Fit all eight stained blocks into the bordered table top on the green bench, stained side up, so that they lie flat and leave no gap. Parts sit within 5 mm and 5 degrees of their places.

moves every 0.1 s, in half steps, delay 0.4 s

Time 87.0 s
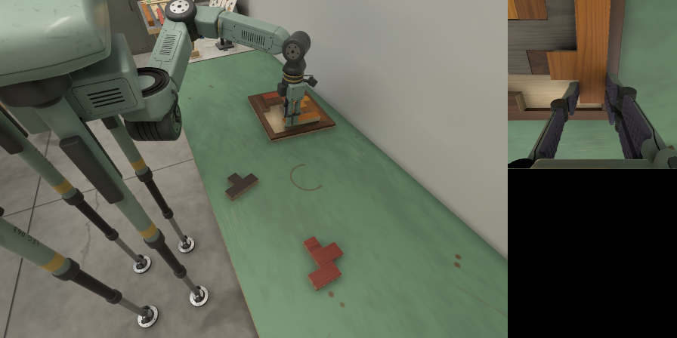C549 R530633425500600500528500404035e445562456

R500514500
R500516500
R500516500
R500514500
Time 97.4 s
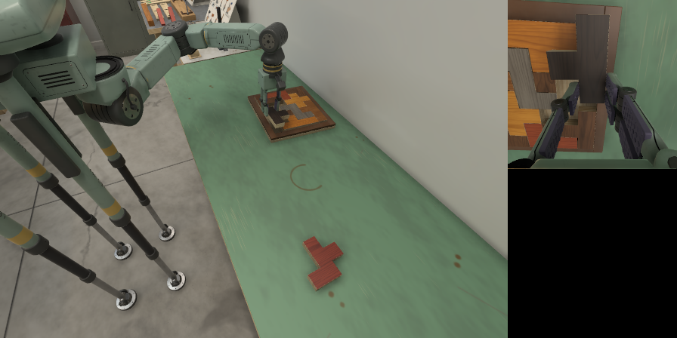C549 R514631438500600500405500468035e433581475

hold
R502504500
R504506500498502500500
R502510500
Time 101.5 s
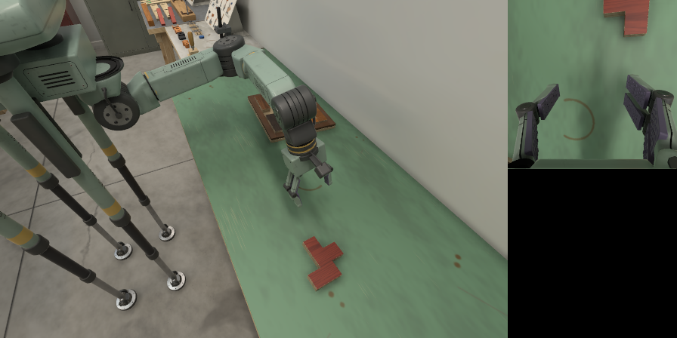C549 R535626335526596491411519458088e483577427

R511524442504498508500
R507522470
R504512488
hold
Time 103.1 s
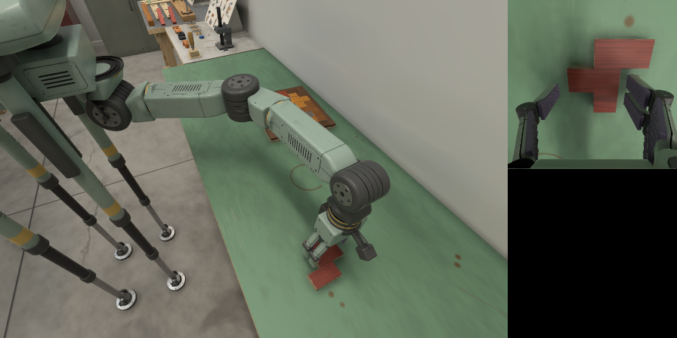C549 R540641305500600500410500456088e491584381

R500500500500500500460
R500500500500500500460
R500500500500500500460
R500500500500500500460
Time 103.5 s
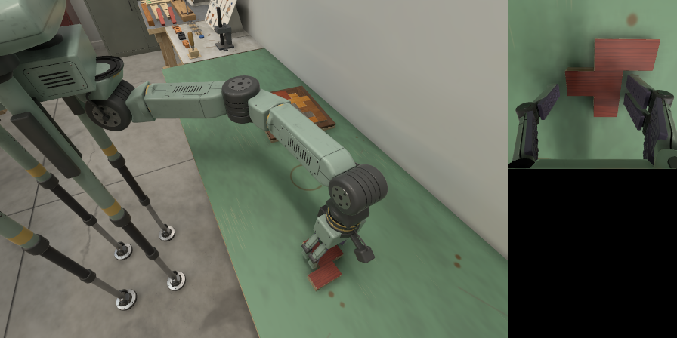C549 R540643305500600500410500456088e491585381

R500500500500500500490
R500500500500500500490
R500500500500500500490
hold
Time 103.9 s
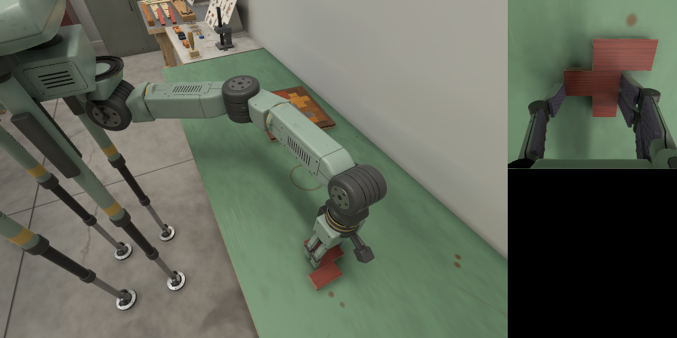C549 R540643305500600500410500456071e491585381

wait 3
R498480504500498500500
R498460512500494498500
R495442534498480496500
R491440558496466496500
R490446580490452490500e496478610
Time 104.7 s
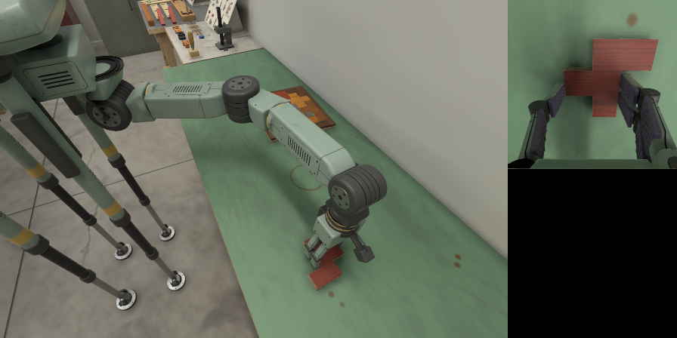C549 R540643305500600500410500456071e491585381

R488460588486446482500
R488474592482444478500
R488484592479446476500
R488490594480446478500
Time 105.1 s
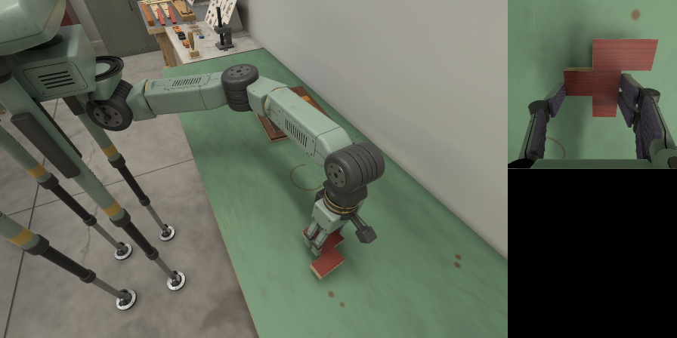C549 R539633312503600499417502445071e491580390

R486494592480446482500
R486498598482442490500
R484500602484442496500
R484500606486440502500
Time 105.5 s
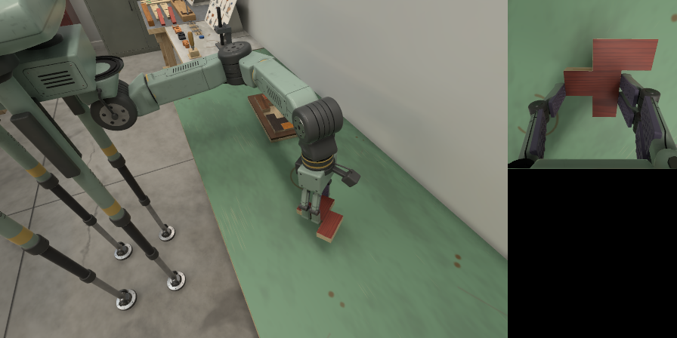C549 R536626330521597491445504417071e486577418

R484500606486438504500e448512575
R484500604486438506500
R484502606488440506500
R484500606488440506500
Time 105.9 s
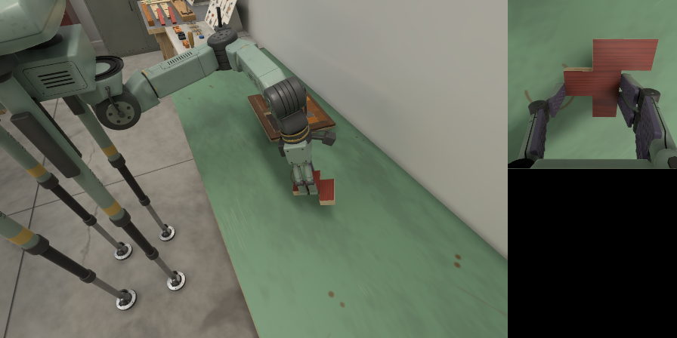C549 R533626350533594489482495402071e476577439

R484500604488440504500
R482500606486438502500
R482500608486438502500
R482500608488438502500
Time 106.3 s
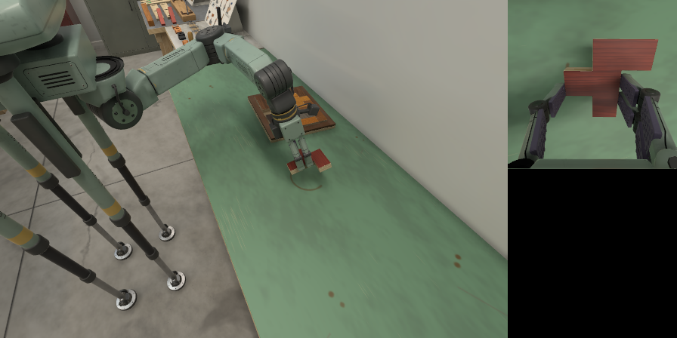C549 R530626372534594495526485405071e465579454

R484500604488438504500
R484500602488440510500
R484502600488442518500
R484504594489444522500
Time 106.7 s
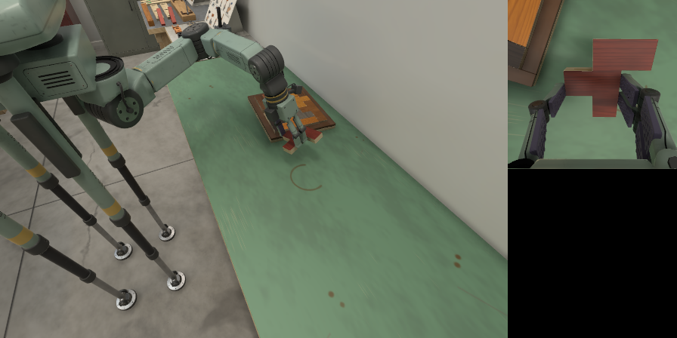C549 R526626394534594500564477426071e451580465

R482504592487444526500e480508510
R482506592487446526500e484510508
R484510592489446524500e482506508
R486518584492450518500
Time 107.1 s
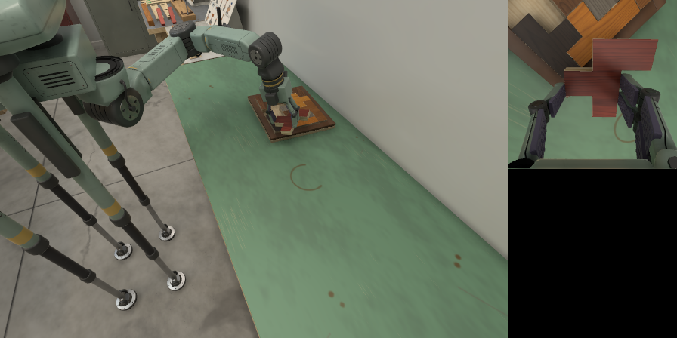C549 R523626416526597504590478462071e440581472

R488520574496454512500
R491526554498468506500
R495528536500478502500
R498520516
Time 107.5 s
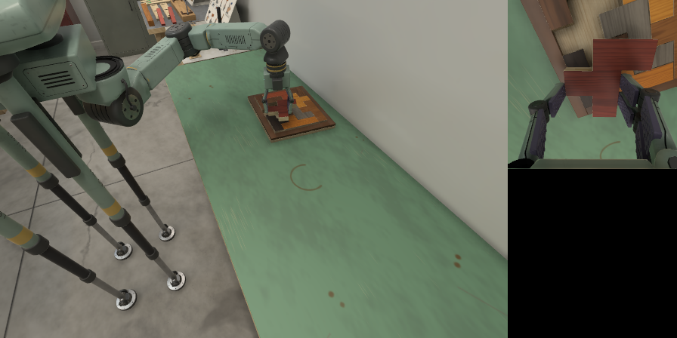C549 R519628435506600501600494502071e436582474

hold
hold
R500498500500500500500
hold
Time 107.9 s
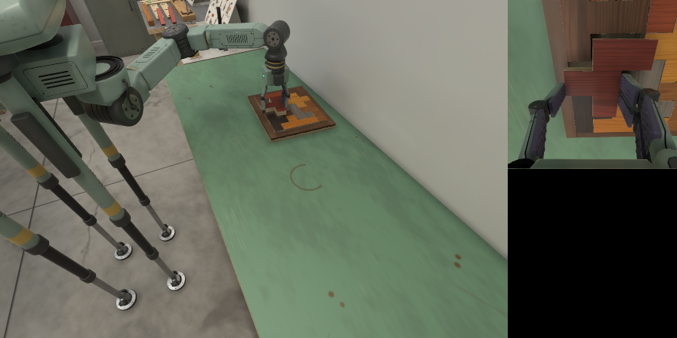C549 R517633447500600499596500527071e432584475

R498500498
R498502498502500500500
R498506498
R500508500
R500512500
R500514500
